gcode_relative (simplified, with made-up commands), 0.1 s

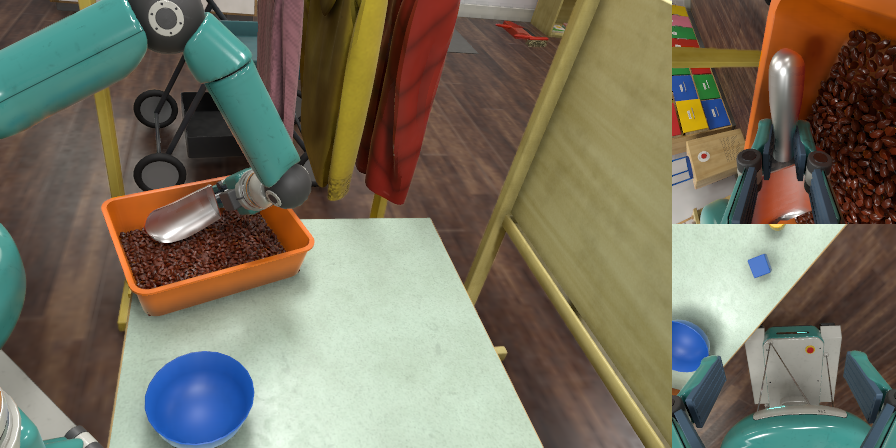R 551 32 282, 0 0 -100, 0 -100 0, 96. L 164 586 79, -79 16 -59, 59 -3 -80, 16. Camera 759 22 684, -40 67 -62, 79 59 13

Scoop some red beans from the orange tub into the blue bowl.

T2 G91 G1 X6.6 Y-1.3 Z-6.2 A0.0 B0.0 C0.0 S0.3
